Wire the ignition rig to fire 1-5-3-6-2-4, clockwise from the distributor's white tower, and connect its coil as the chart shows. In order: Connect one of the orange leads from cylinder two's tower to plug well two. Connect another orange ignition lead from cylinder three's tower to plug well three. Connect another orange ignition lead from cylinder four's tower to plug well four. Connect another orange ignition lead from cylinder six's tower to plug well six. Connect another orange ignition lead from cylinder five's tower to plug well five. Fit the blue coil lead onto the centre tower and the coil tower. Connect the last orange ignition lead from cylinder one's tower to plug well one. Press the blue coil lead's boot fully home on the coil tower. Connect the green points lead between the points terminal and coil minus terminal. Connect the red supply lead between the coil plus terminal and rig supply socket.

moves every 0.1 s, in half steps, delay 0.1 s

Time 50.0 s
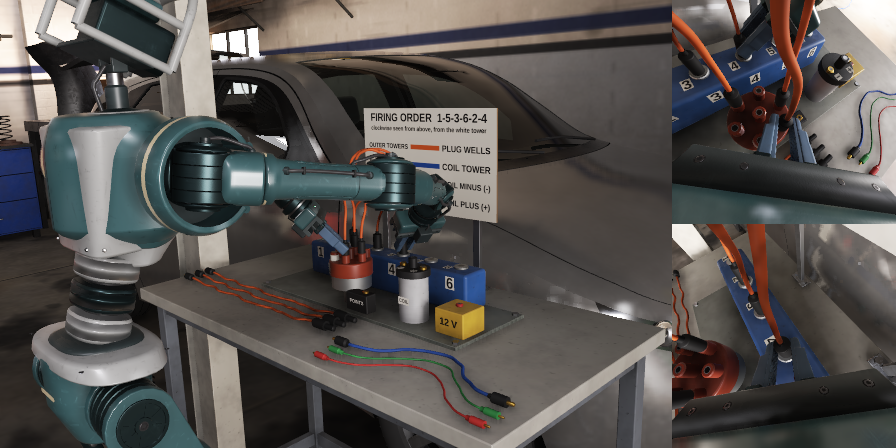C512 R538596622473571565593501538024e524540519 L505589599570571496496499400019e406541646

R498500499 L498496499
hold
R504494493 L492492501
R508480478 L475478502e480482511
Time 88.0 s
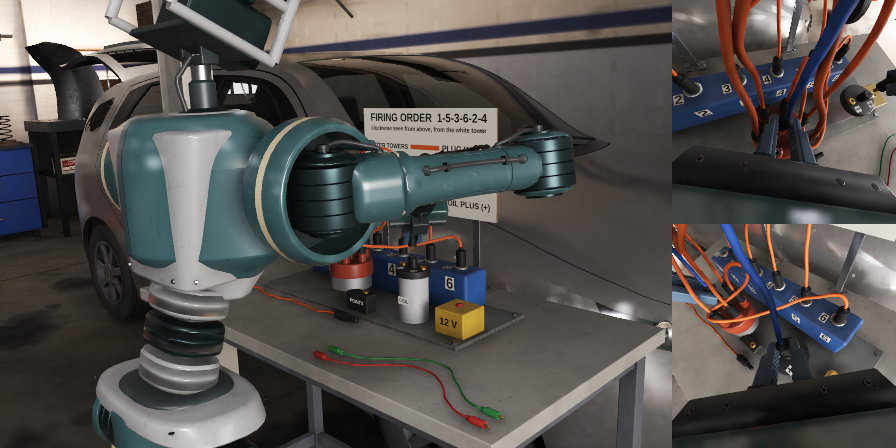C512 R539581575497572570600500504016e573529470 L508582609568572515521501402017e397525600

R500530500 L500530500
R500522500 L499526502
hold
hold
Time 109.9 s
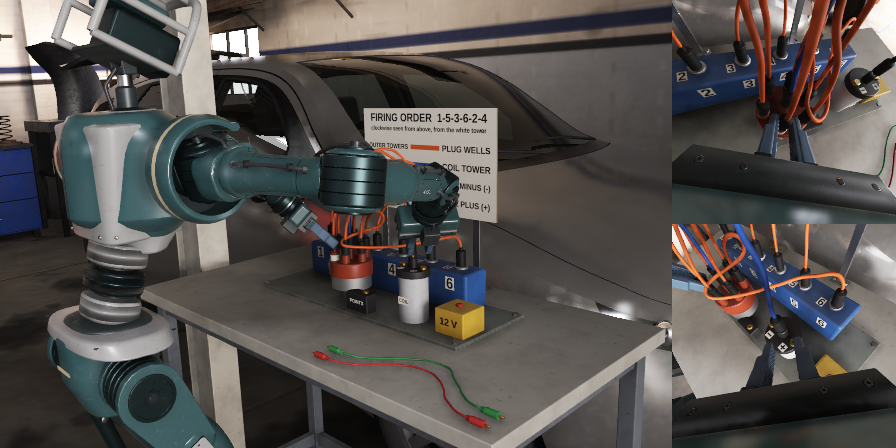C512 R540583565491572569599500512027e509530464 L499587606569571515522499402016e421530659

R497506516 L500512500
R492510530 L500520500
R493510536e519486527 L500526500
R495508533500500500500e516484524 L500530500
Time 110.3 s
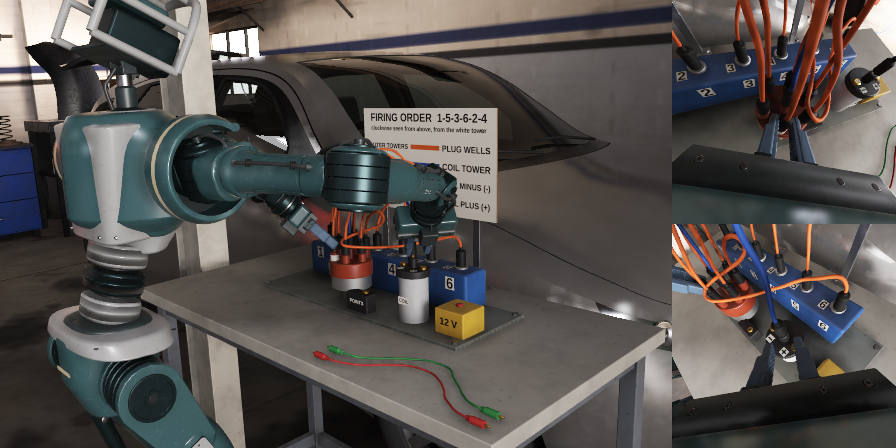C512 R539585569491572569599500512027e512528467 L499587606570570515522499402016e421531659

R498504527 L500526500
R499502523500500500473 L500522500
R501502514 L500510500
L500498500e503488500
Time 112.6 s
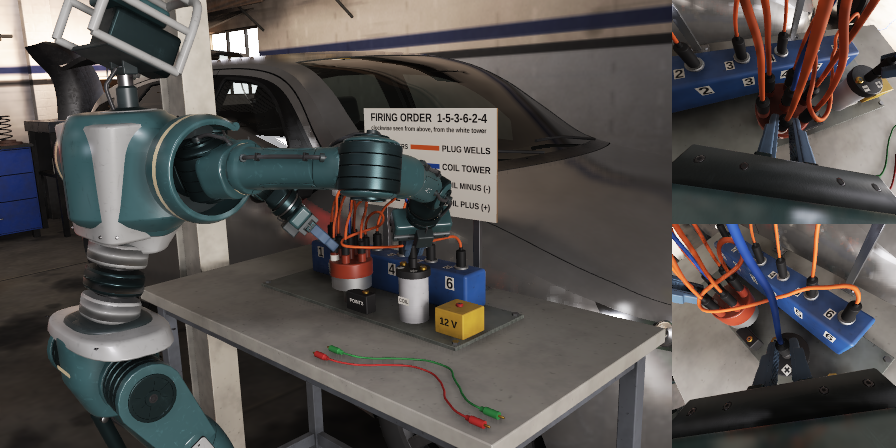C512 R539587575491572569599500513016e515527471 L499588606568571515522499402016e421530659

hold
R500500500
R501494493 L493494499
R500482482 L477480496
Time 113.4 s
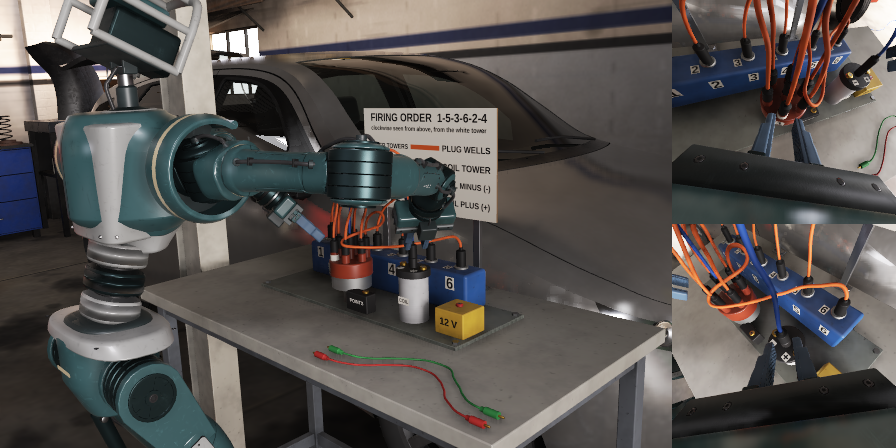C512 R540579566491572568599500512024e507529462 L486579603568572514521500402025e417523662

R483496432471496493500 L430510498518524537500e488460505
R469520462460496491500 L446526504521530542500e498468496
R462536486454494489500 L458536509522532545500
R460542489450494488500 L462538510522530545500
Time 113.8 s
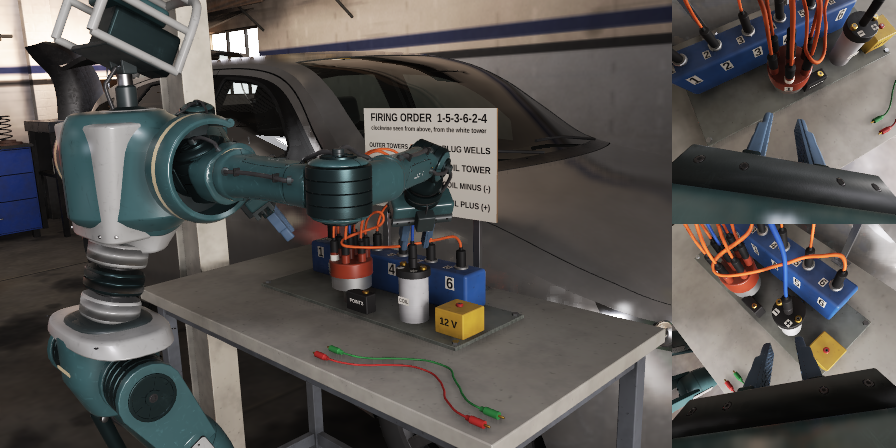C512 R535580554494587550599498515031e506530460 L472582603550585514500516401032e416516662

R461540487450494488500 L464534508522530545500
R460538489451494489500 L462532510523532547500
R460536489452494488500 L464532511523530544500
R461536487452494488500e543464572 L463532512523530544500
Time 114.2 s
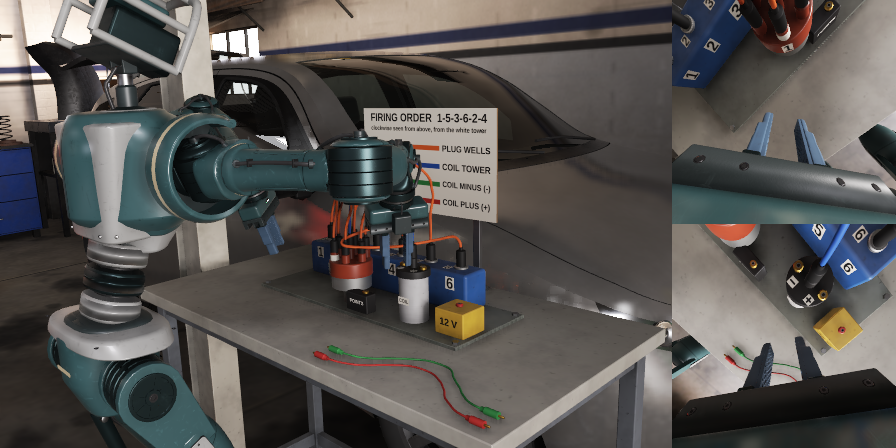C512 R526588551501599514598496521031e515525472 L464589605523595521469528409032e421514657

R461534487452494488500e544466586 L463530512522530545500
R461532487452494488500e542472598 L464528514522530545500
R460532489453494490500e537478609 L465526512521530542500
R460530489453496490500e530486621 L465526512521530542500
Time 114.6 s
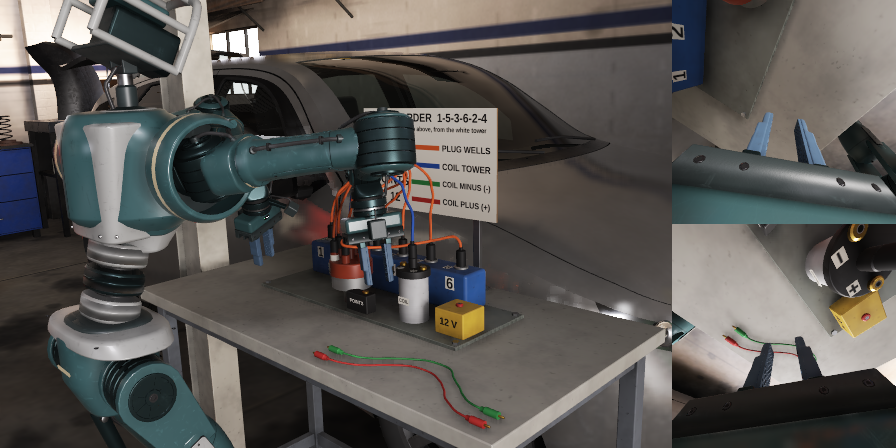C512 R517596548511597478596495528031e524518493 L456596608497593535440526424032e429515650

R461530490454496489500 L465526512521530542500
R463532491454494489500 L467528514523530544500
R468540491458494490500 L474534512521528542500
R478548492464496493500 L482544508518526537500
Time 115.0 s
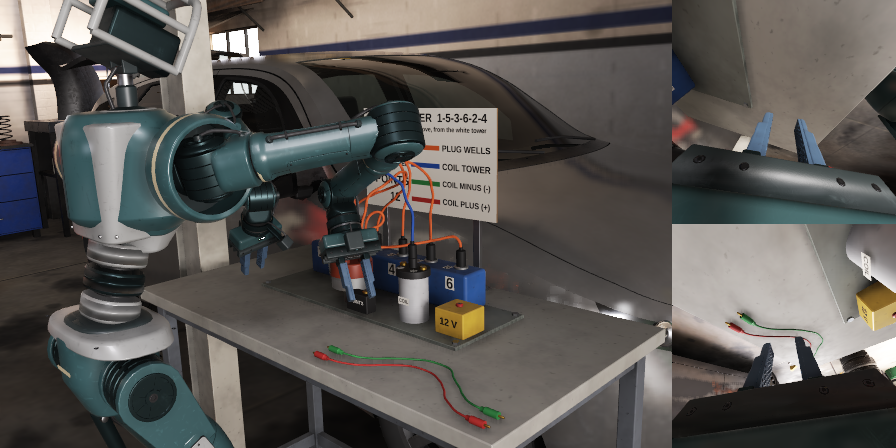C512 R509603546520582447594498533031e527521520 L449603611478582553418514444032e437521640

R487550494471498493500 L488548505515522529500
R494540498483498496500 L495542503511516520500
R498526499491498498500 L499528502506508511500
L500512500502502504500
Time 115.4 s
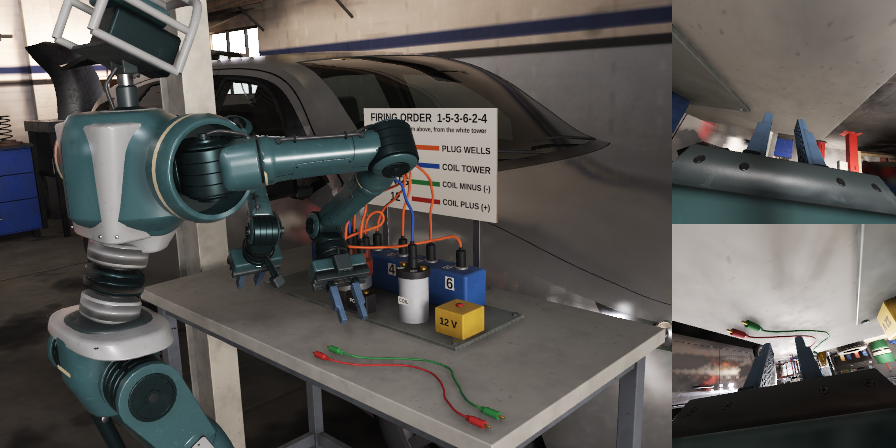C512 R507612545525570433594500535031e526529532 L447612612471570565409501458032e442529633

R500502500
hold
hold
B500499500
B499497500
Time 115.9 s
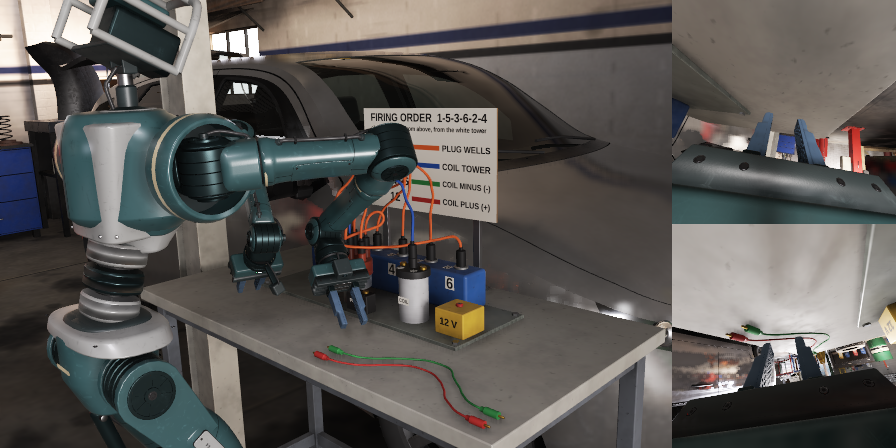C512 R507613545525569433594500535031e526529532 L447613612470570565409500458032e442530633

B499493500
B499489500
B498486500
B497483500
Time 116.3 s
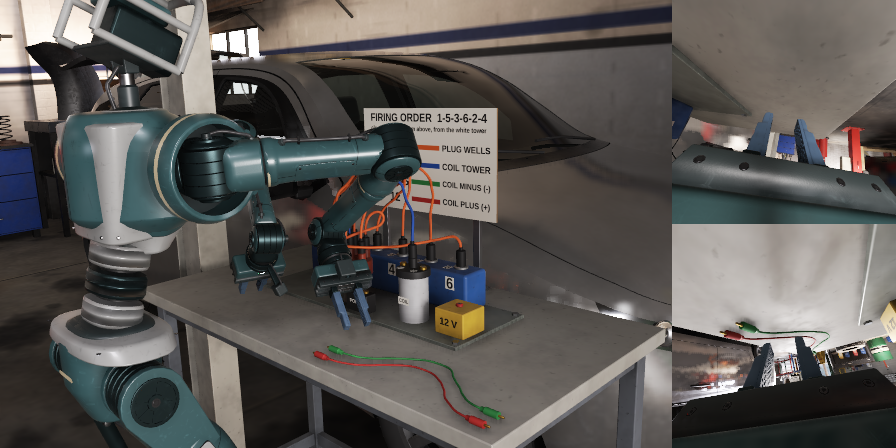C512 R510613541525569433594500535031e528529529 L449613608470570565409501458032e445530629

B497479500
B497476500
B496473500
B496471499
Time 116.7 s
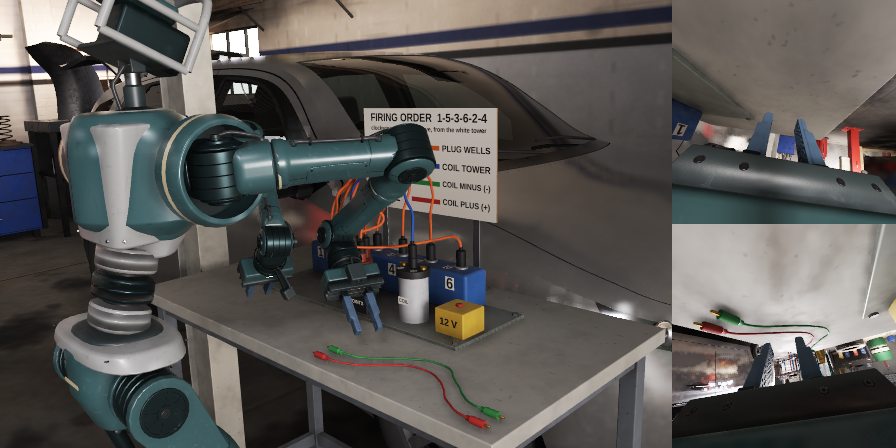C512 R516613533525569433594500535031e534529520 L455613600470570565409501458032e451530620

B496469499
B495468500
B495465500
B495464500
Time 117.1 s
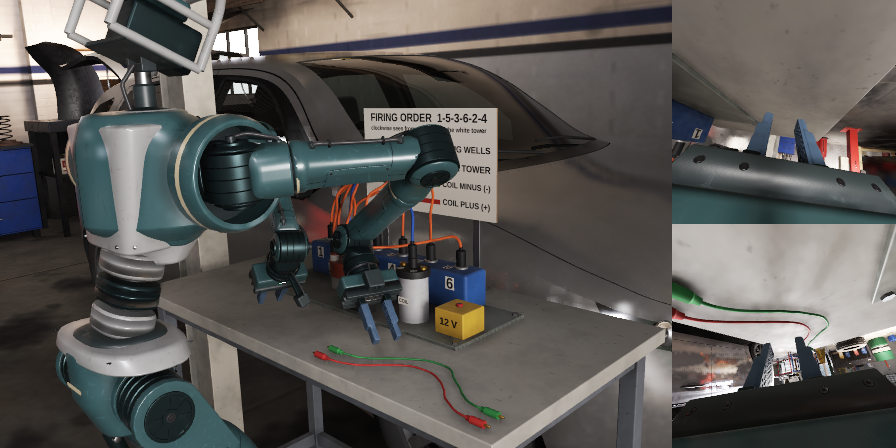C512 R524613520525569433594500535031e542529508 L463613588470570565409501458032e459530608

B495463500
B494463500
B494462500
B494462500
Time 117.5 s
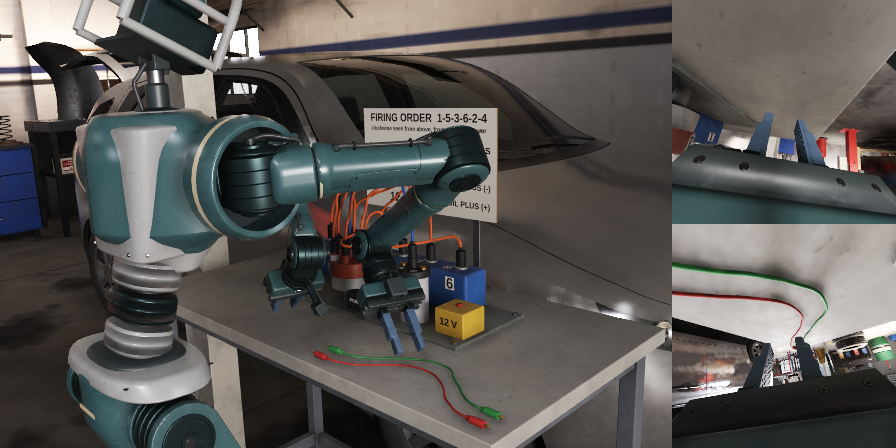C512 R533613507525569433594500535031e551529494 L473613574470570565409501458032e468530595

B495461499
B495463499
B495463500
B495465500
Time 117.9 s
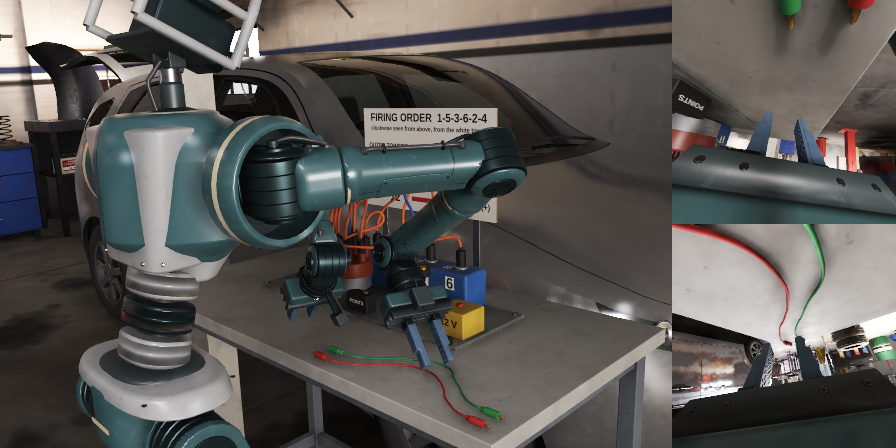C512 R543613493525570433594500535031e561529480 L482613560470570565409501458032e478530581

B495467500
B495469500
B496471500
B496473500
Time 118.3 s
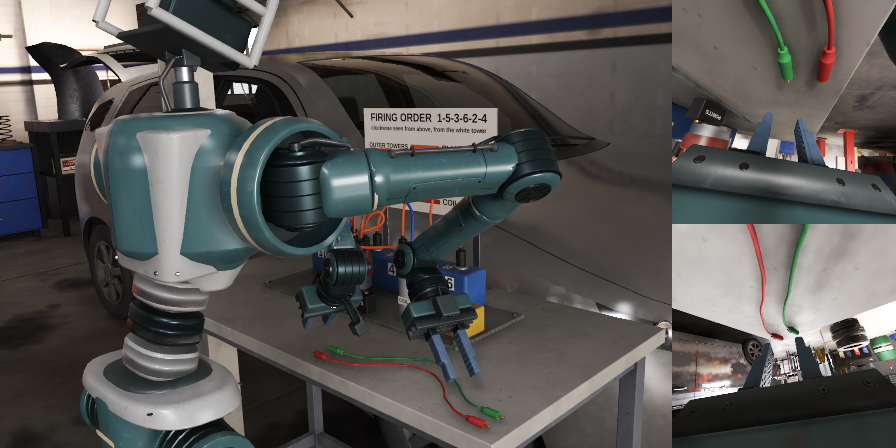C512 R550613481525569433594500535031e569529468 L490613548470570565409501458032e486530569

B497476500
B497479500
B497482499
B498485500
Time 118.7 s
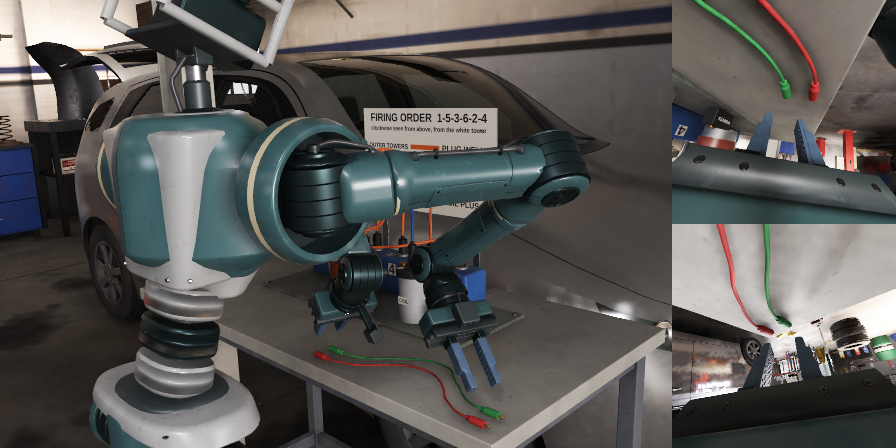C512 R556613473525569433594500535031e574529460 L496613540470570565409501458032e491530561

B499489500
B499492500
hold
hold
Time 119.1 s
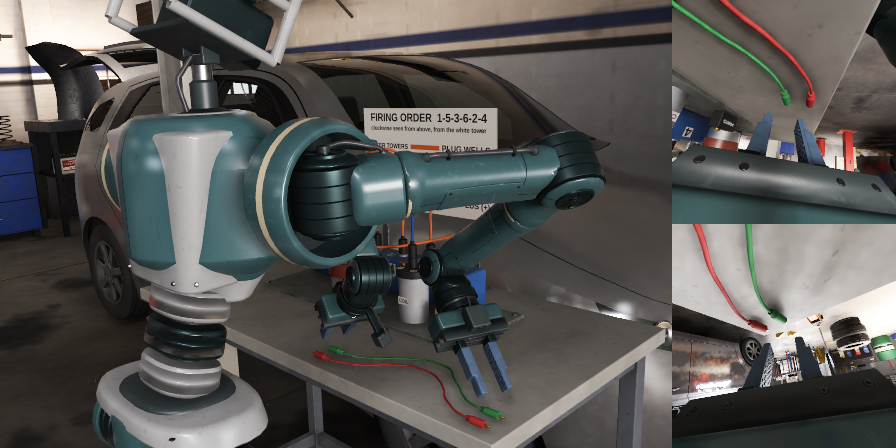C512 R558613470525570433594500535031e576529457 L498613537470570565409501458032e493530558

hold
hold
hold
R498516506500496500495 L499516507500502500495
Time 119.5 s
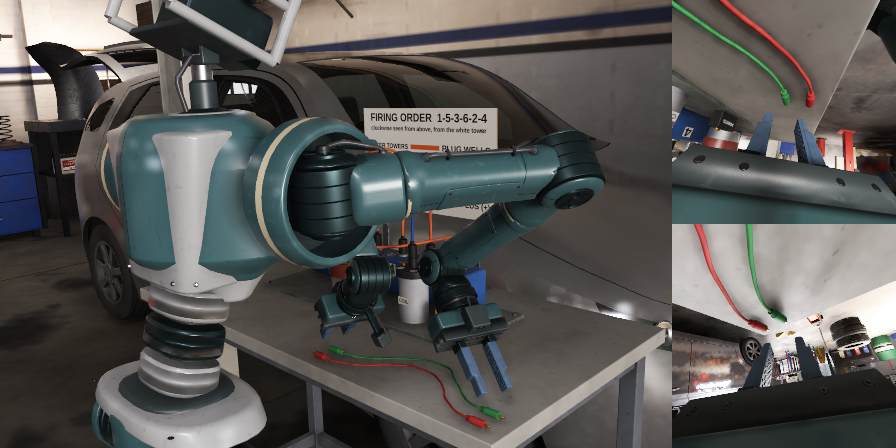C512 R558613470525569433594500535031e576529457 L498613537470570565409501458032e493530558

R495534512500494500500 L500532516502504501500
R495540512500496500500 L500536516500504503500
R498536506500498500500 L501534508500504500500e496530505
R499528502 L499526502e493534508
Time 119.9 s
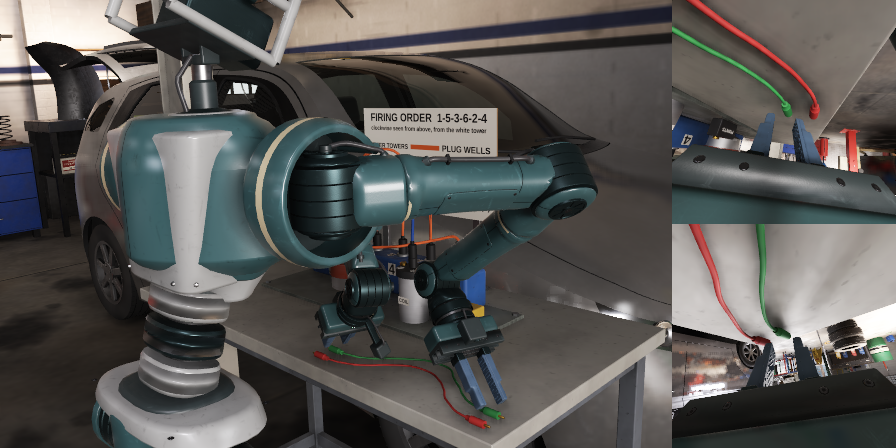C512 R557620472527569433593500538026e575534462 L498620540472569566408500461027e493535558

R499518502 L499518502e493528508
R500508500 L500508500
hold
hold
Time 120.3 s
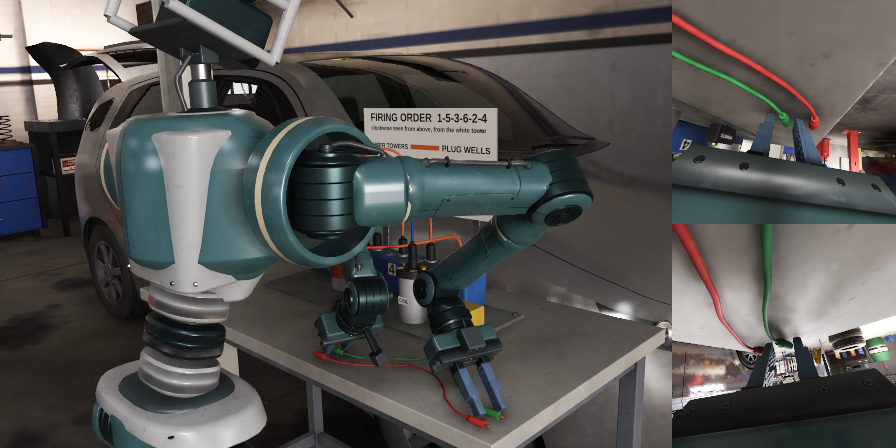C512 R557622472528569433592500538026e575536463 L498622540472569567408501461027e492538559

R500504500502500501474 L500504500499500502474
hold
hold
hold
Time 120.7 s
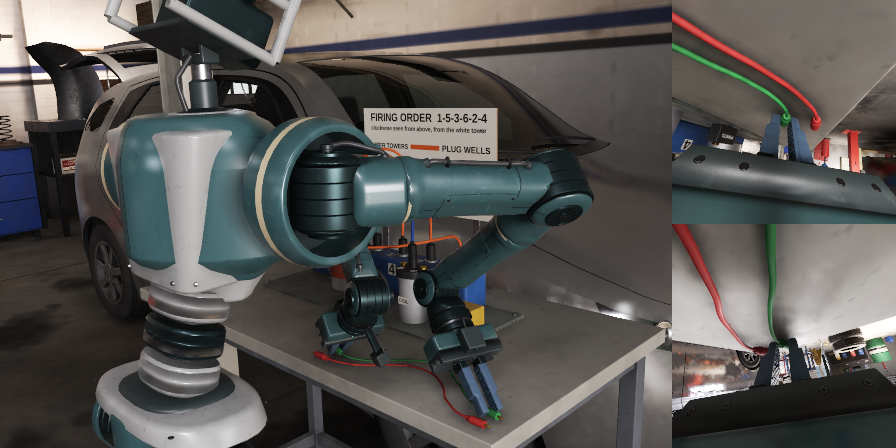C512 R557622472527569433592500538011e575535463 L498622540472569567408501461011e492538559

hold
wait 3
R500484500503500500500 L497484500497498497500
R496464507508504499500 L496464502492494491500
R485450532521512497500 L497456513487486481500
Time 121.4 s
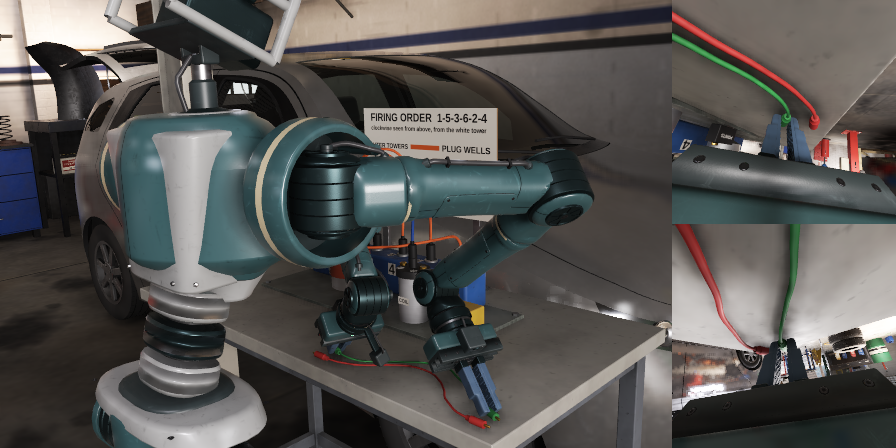C512 R557620472527570434593499538010e575533461 L498620540473571565408502460011e491535562

R472448557532518493500 L493460526482480472500
R463454576541522493500 L491470535478476465500
R459460587545524494500e498468506 L491478537473472461500
R458464591548524494500 L493482539473472458500
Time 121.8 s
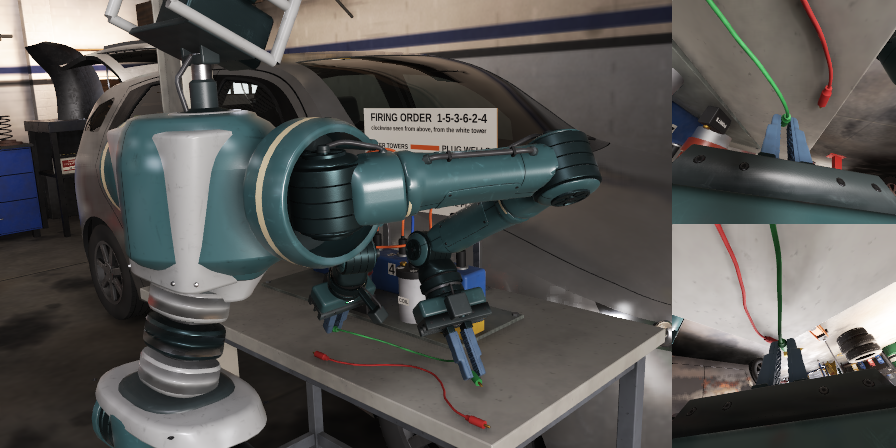C512 R550610486523584451597487522010e575526460 L496612546482585550418515445011e477525580

R458464591548524494500 L493482539474472459500
R458462591551526493500 L493480539474472459500
R460460592551526493500 L494480540474472459500
R460460592548524494500e489484528 L494480540474472459500
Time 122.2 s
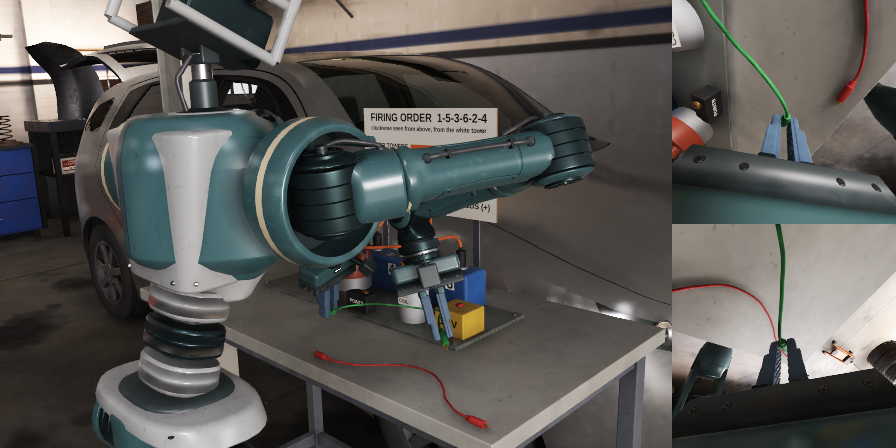C512 R542601506521596481597478497010e574522463 L495607555502595530438525425011e452522596

R461460594548524494500e484482537 L497478540474472459500
R461460591548524494500e483486538 L497478540474472459500
R461458591551526493500e479488543 L496476541474472459500
R460456592551526493500 L496474541473472458500
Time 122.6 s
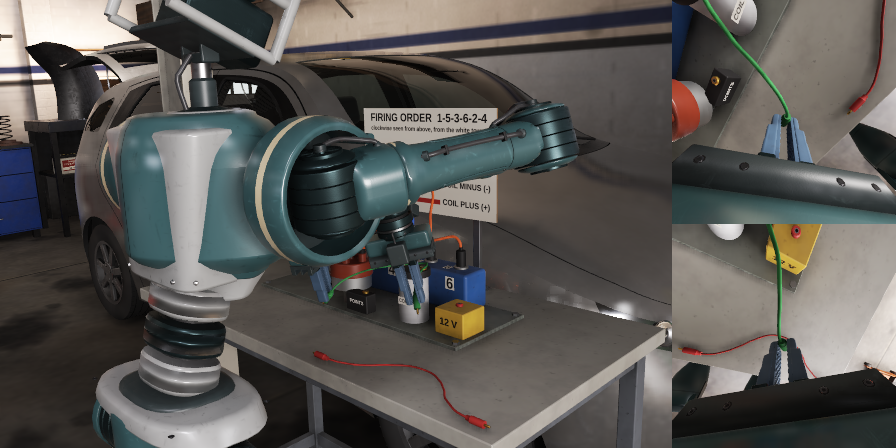C512 R533593527526596512593479471010e570518472 L494602564527595514464524410011e421524602

R463454592548524494500 L497474543474474459500
R464454591548524494500 L497474543474474459500
R464456591549526492500 L499472544474472459500
R471460594545530491500e450498567 L505476546477468462500
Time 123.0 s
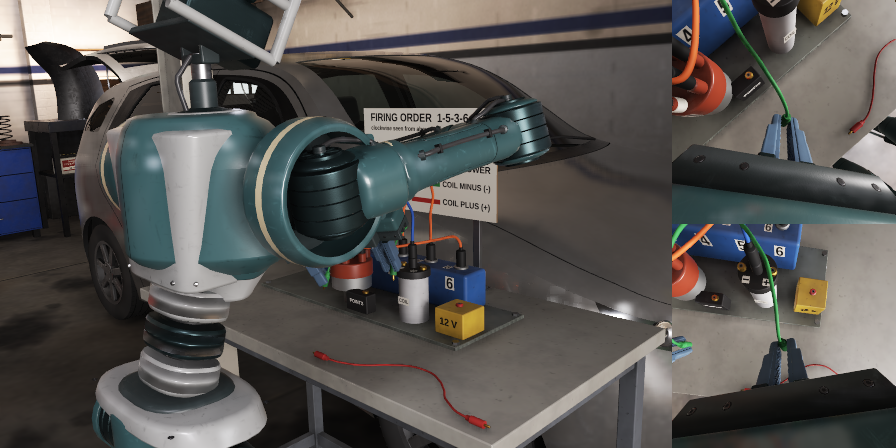C512 R525582547536585540584489448010e563518485 L493596573554584504489512401011e394529596

R482468601539532494500e444504568 L518486550481464467500
R509490600524532497500e446512559 L547506546489462480500
R534514593510528498500 L575522541497464492500
R548526573501518498500 L579528531501476498500
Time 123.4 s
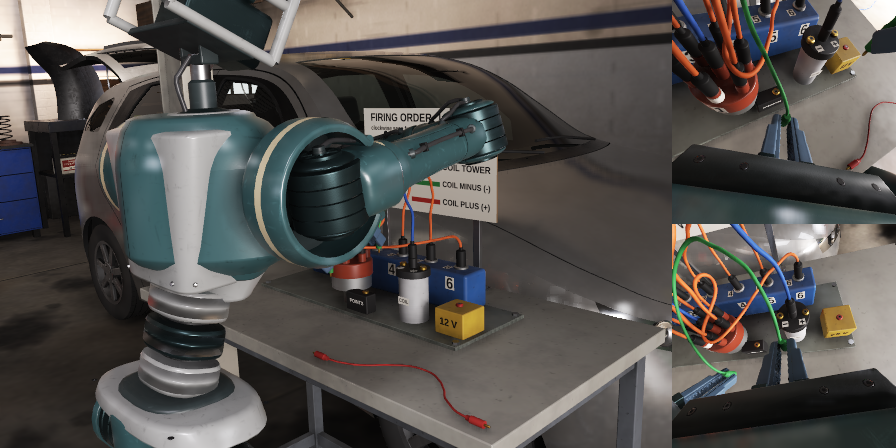C512 R523578569550572548569500427010e551520498 L500595584568572512517500401011e397532597

R549526553500508500500 L568526519501490498500e581510522
R539520534 L550520512
R527514518 L532512509
R515508507 L513506503
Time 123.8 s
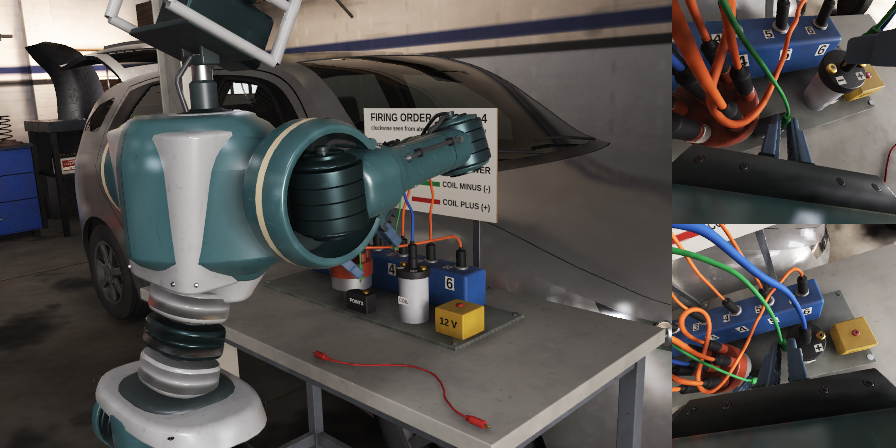C512 R532582579553572545564500423010e550524499 L514600588568572517524500403011e410534601

hold
L500500500
hold
hold
R507504498 L499508502500500503500
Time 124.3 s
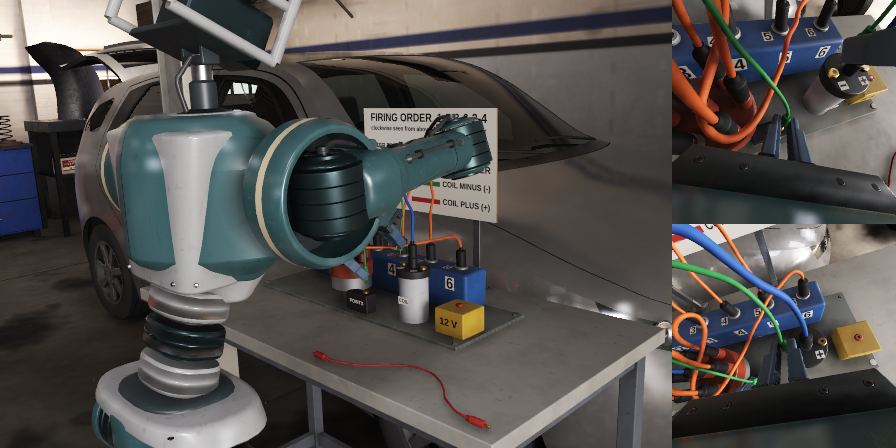C512 R534583580553572545564500424010e550525499 L515600588568572517524500403011e411534601

R511506496502500501500 L497514503
R508508497 L499512502
R503512500 L500506500
R500520500 L500514500
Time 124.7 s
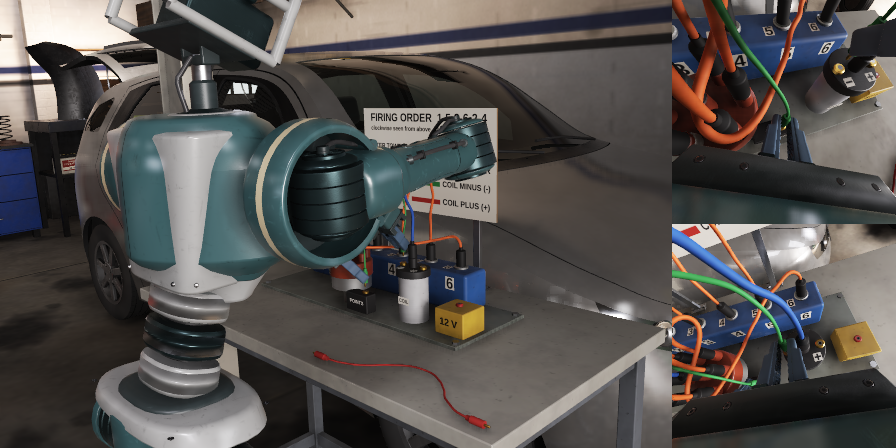C512 R535584579553572545565501424010e551526498 L514603589567573517524500403011e411535601

R500526500 L500524500
R500520500e497506503 L500520500
hold
hold
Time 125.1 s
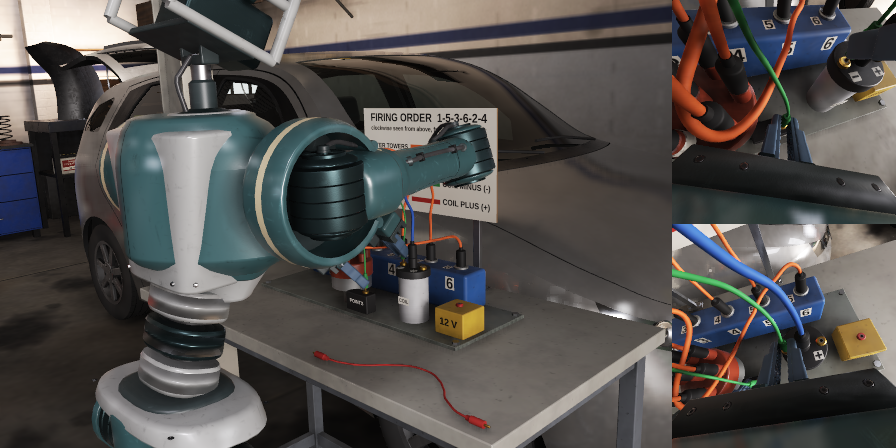C512 R535588579553571546564501424010e551527499 L514605589567572517524501403011e412536601

hold
R500512500 L500512500
R500518500 L500518500
R500522500 L500522500
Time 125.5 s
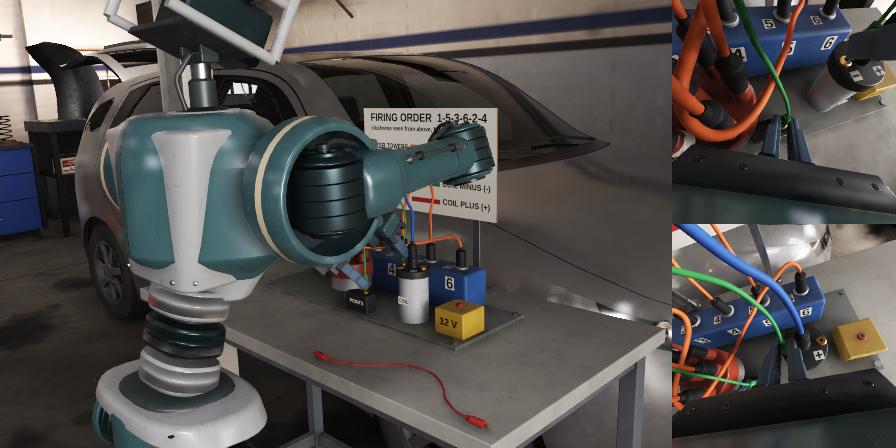C512 R535588579553571546564501424010e551528499 L514606589567572517524501403011e412537601

R500526500 L500526500
R500526500496500505500 L500526500
R500516500 L500516500
R500508500 L500508500
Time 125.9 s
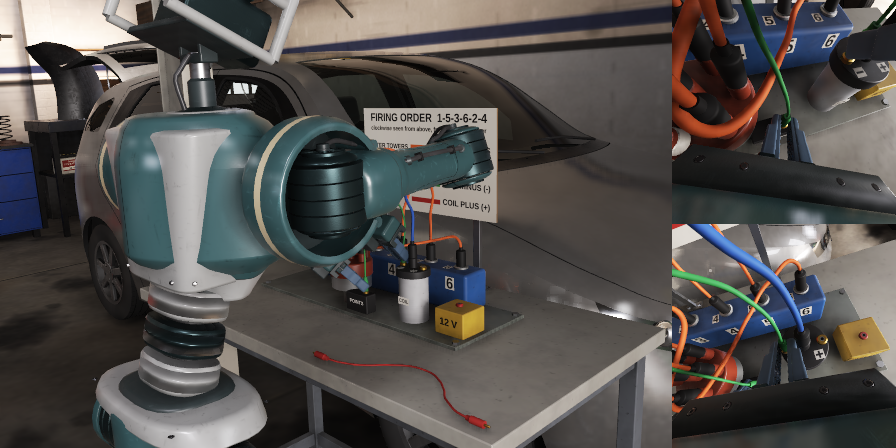C512 R535590579554570546564501424010e551528499 L514607589568571518524501403011e412538601

R500500500 L500500500
R500498500 L500498500
hold
hold
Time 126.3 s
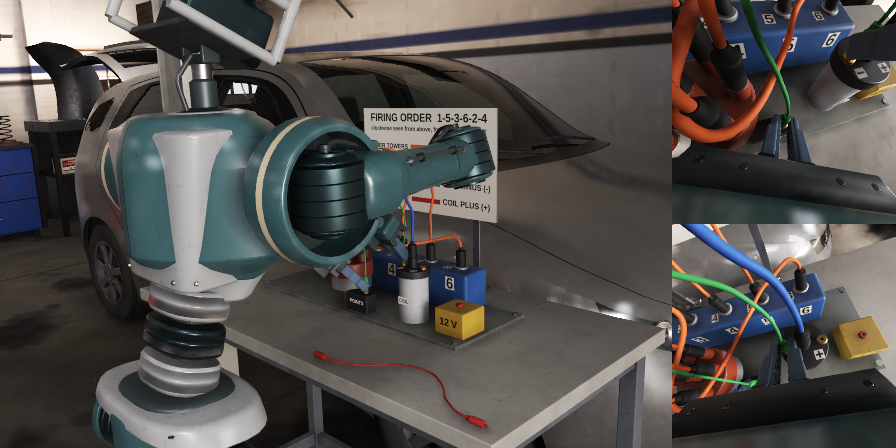C512 R535590579552572545564501424010e551528499 L514607589567572517524500403011e412537601

hold
hold
L500496500
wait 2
R500498500500500500510 L500496500500500500510
R500498500500500500506 L500496500500500500506
hold
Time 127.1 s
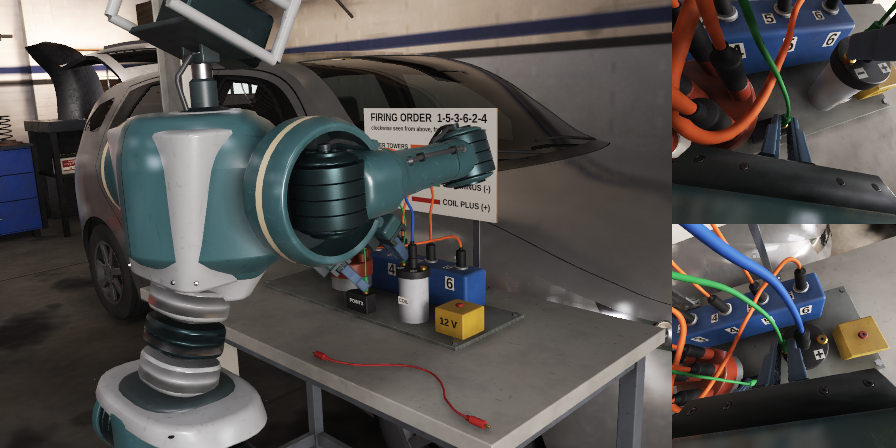C512 R535589579552572545564501424015e551528499 L515606589567573517524500403018e412537601

hold
R494492492 L491494498
R483478483 L477480493
R465464467e500470497 L455464488
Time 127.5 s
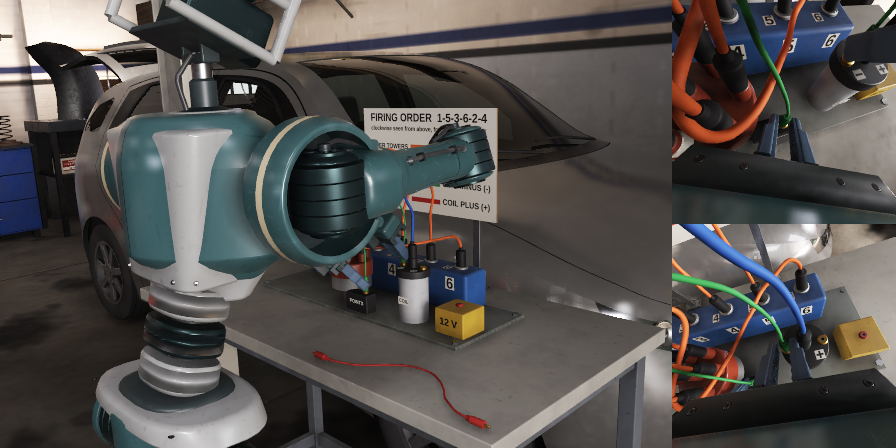C512 R534588579552572545565501424016e551527498 L513605589567573517524500403017e410536600

R447454449 L429452481e424476481
R449464427489492501515 L425460467505508510512
R476490405471482506500 L445480450513518527500
R505516393460476510500 L469502441518526540500
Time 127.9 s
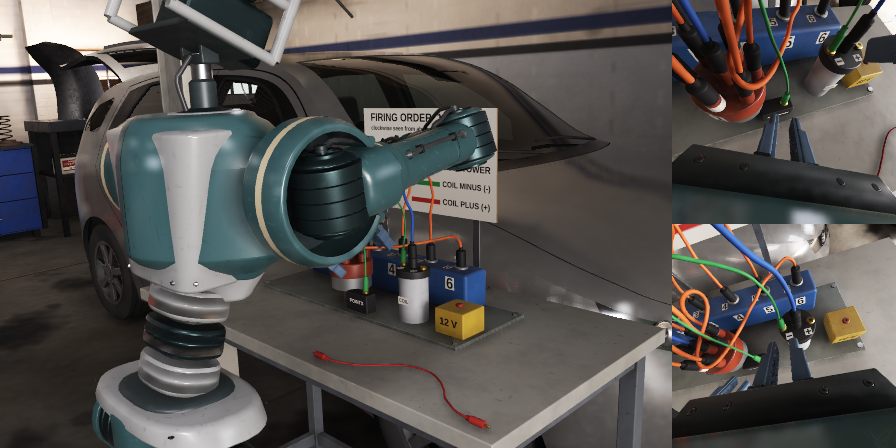C512 R524580566550575543568497427021e555520494 L499597583563576517520504402024e398531598

R522528389453474512500 L483510440520532544500
R527532389450472512500 L487512441520534547500e604468521
R529534390450470512500 L489512443520532547500e619468515
R530534389450470512500 L490512444522530545500e628472505
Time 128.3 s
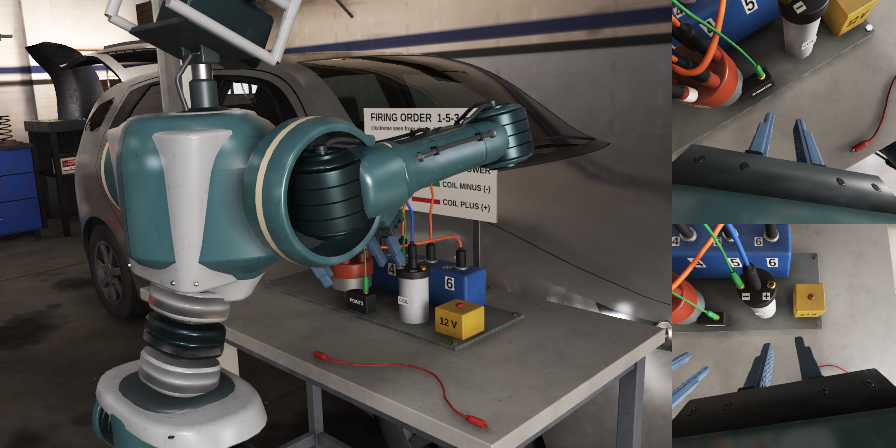C512 R529586542536590523582482445031e566520480 L495598570540590517493522403029e418525602

R530532389450470512500 L490512444522532545500e633474493
R530528391450472512500 L490508447520530544500e635474479
R532528387450472512500 L489508446520530544500
R532528387450470512500 L490508447520532544500
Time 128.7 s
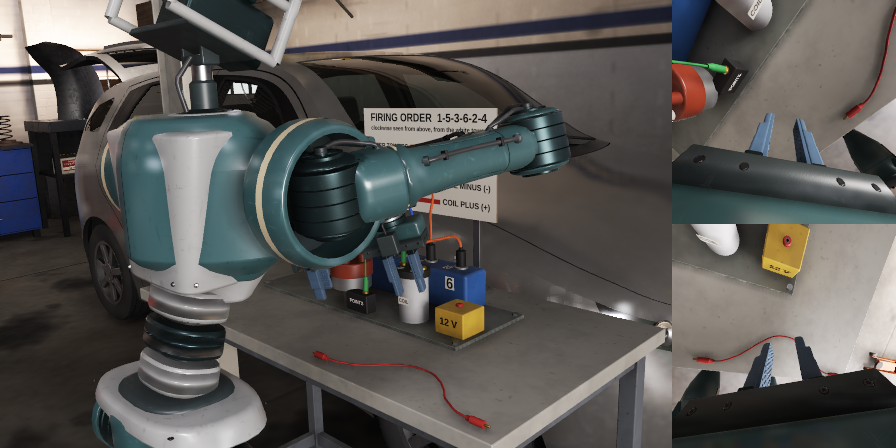C512 R535592518525597495593475473031e573521467 L493601558513596526463529412029e447520598

R532528387450470512500 L490506447520532544500
R532526390450472512500 L490504447520530544500
R533526388450472512500e511510459 L492506445522530545500
R533524391451472511500e509510465 L495504448520530544500e600516415
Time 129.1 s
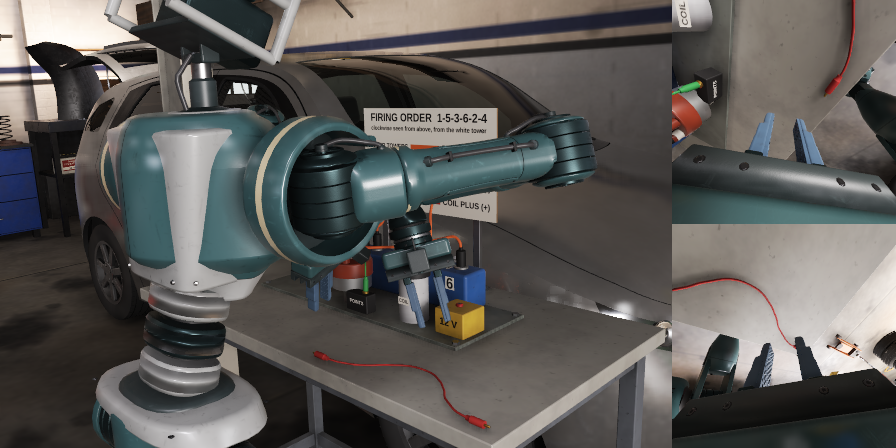C512 R542598493520591465598480504031e576524457 L491602546489591541434524429029e473521583

R535520393451472511500e508512470 L493502449520530544500e588516410
R530530404454472510500 L494514455520530541500
R524546423461476509500 L496532465517528536500
R518552452471482506500 L499542480513520527500
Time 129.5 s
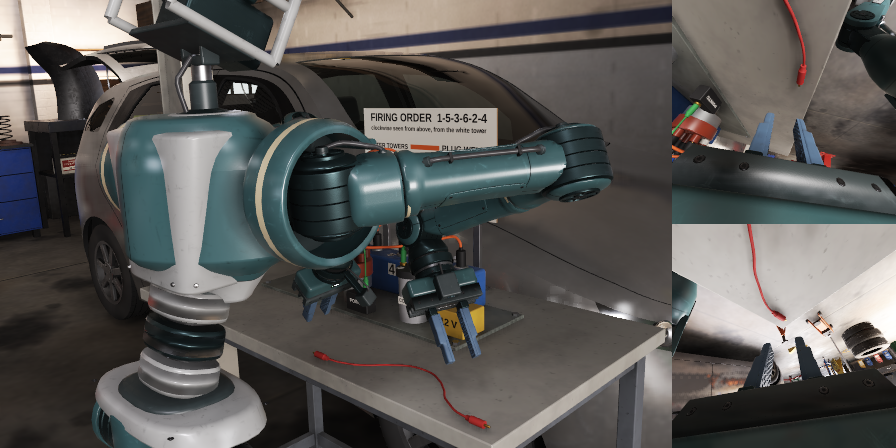C512 R549604471523576440595494529031e577529452 L490605535474577559414509449029e490528565

R508546478482490503500 L498542493510514519500
R501532493492496501500 L498532499504508511500
R500514500
R502504501 L500504500500500500500
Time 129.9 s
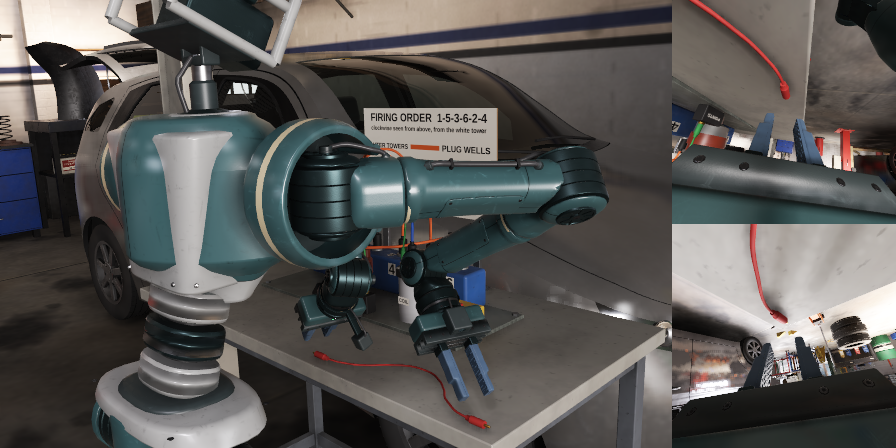C512 R550613466526569432593500536031e577534455 L489613533469569565409500458029e493534559

hold
hold
hold
hold
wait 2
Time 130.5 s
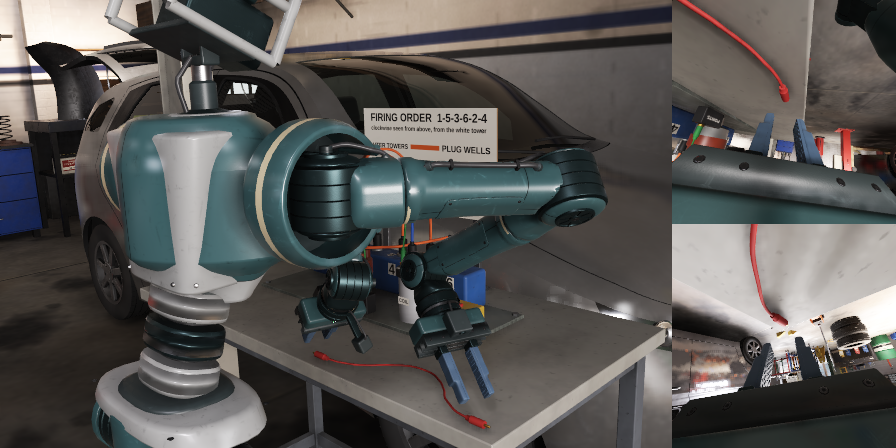C512 R550613466526569432593500536031e577534455 L489613533470569566409500458029e493534559

R500516497502498501495 L506518502500496500495
R500534497502496501500 L510534504500492500500
R501540498 L509538502
R500536500500498500500 L504536501498498499500
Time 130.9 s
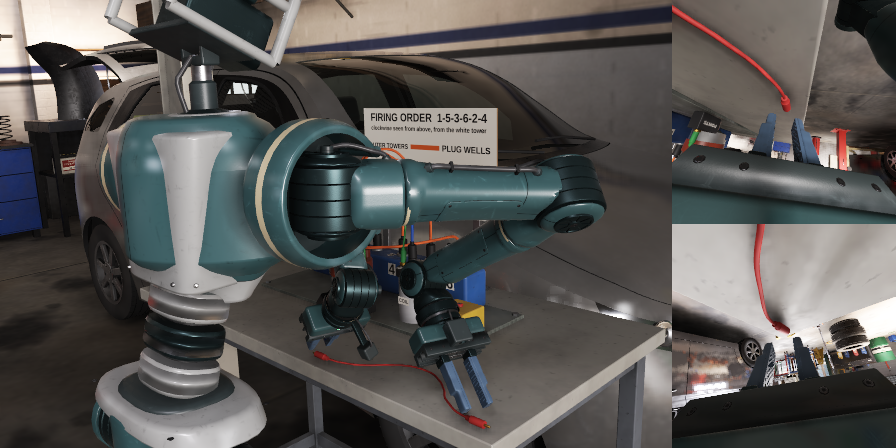C512 R551619466527570433593500537026e576538456 L491618534467569564411500454024e493538558

R498526499 L500528500498498499500
R500516500 L500516500
R500508500 L500508500
hold
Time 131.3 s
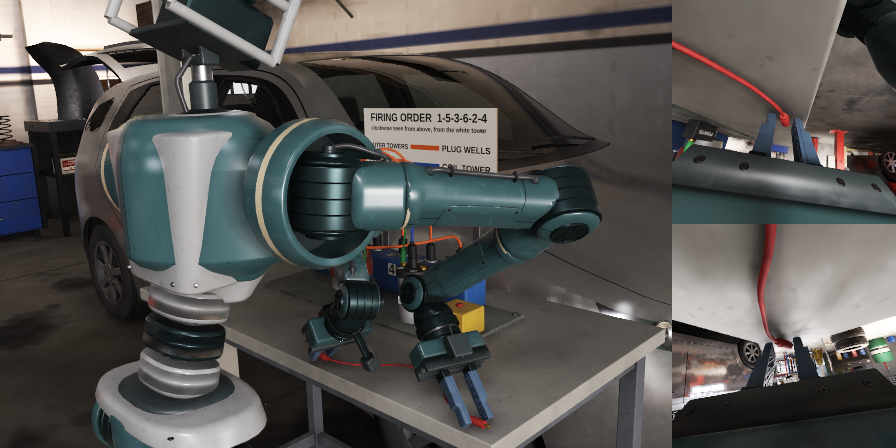C512 R550622466527569433593500538026e576540457 L491622534467569564412501453024e493540558

hold
R500504500502500501474 L500504500497500500477
hold
L500506500
R498504499500500500500
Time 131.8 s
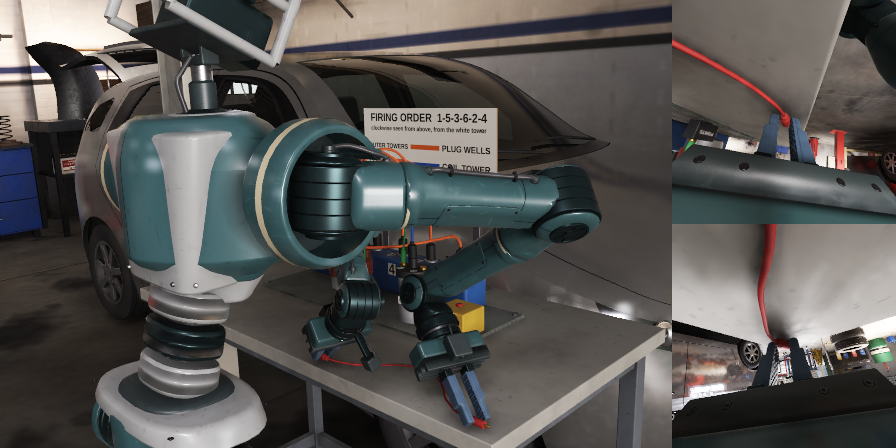C512 R551622466527570433592500538011e576540457 L491622534467569564412501453012e493540558

hold
hold
hold
hold
R500484500506500502500 L498484499498496496500
